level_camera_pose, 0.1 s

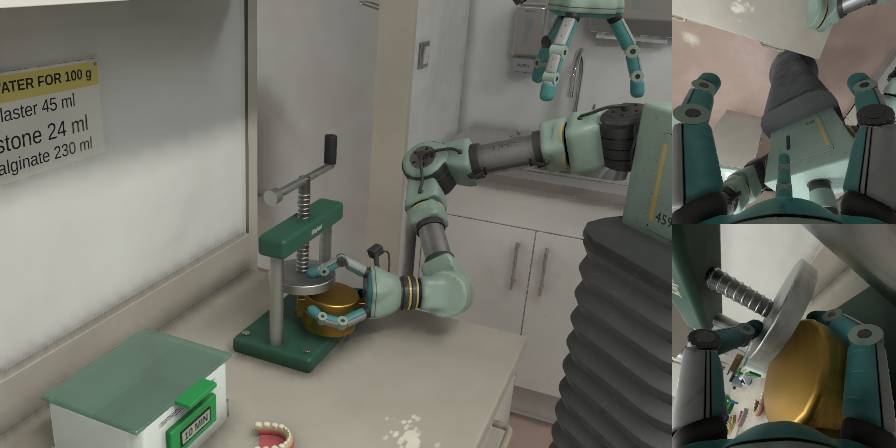R -18 549 1109, -100 -1 -8, -1 100 2, 61, tips 0 -34 145, 39 13 144, -39 13 144. L 331 158 984, 0 100 0, -34 0 94, 142, tips 0 82 147, 71 -41 147, -71 -41 147. Camera 643, 1 36 93, 100 -4 0
R495637527400499492499600502061t500500500i500500500m500500500 L583540496500600500466500594142t500500500i500500500m500500500

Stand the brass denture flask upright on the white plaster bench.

R496638527400500492500600502046t500524490i461493487m540492486 L583540496500600500467500594142
